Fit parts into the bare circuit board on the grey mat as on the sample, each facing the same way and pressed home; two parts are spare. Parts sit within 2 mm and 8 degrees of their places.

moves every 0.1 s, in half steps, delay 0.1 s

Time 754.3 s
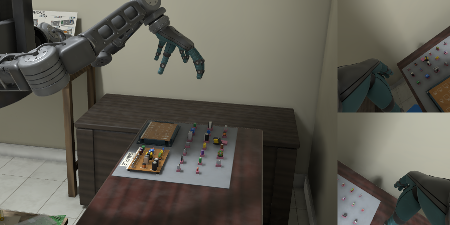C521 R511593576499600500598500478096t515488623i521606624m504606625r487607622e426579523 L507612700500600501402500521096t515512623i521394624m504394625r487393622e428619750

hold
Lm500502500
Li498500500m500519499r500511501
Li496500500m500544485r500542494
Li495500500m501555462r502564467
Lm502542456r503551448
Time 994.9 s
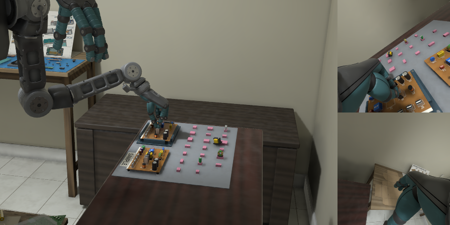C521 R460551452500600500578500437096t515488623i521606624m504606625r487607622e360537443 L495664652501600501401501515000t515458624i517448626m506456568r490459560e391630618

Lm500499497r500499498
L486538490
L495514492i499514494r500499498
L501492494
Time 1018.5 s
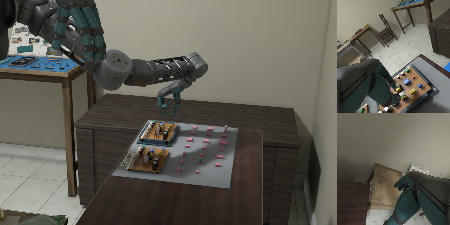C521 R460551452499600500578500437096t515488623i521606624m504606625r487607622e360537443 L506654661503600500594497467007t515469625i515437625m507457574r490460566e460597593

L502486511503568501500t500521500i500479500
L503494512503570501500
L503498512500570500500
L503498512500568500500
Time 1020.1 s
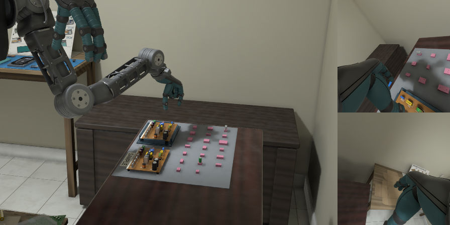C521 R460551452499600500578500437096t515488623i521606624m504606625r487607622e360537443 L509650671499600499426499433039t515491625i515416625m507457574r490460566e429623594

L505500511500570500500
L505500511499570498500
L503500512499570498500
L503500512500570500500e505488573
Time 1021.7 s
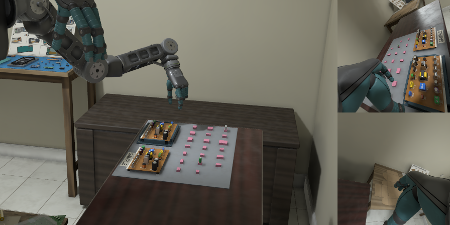C521 R460551452499600500578500437096t515488623i521606624m504606625r487607622e360537443 L511653679499600500453499588039t515491625i515416625m507457574r490460566e435608648

hold
hold
hold
hold
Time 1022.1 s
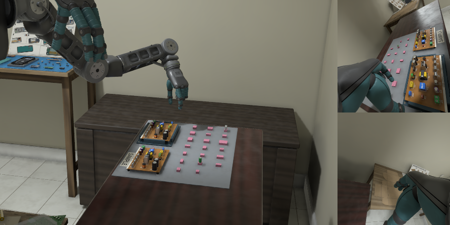C521 R460551452499600500578500437096t515488623i521606624m504606625r487607622e360537443 L512653679499600500452499588039t515491625i515416625m507457574r490460566e435608648

hold
hold
hold
hold
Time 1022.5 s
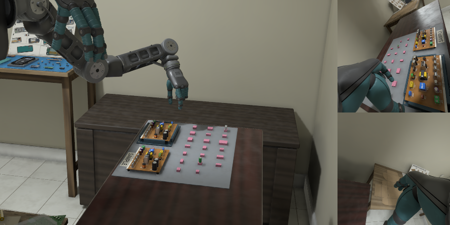C521 R460551452499600500578500437096t515488623i521606624m504606625r487607622e360537443 L512653679499600500452499588039t515491625i515416625m507457574r490460566e435608648

done
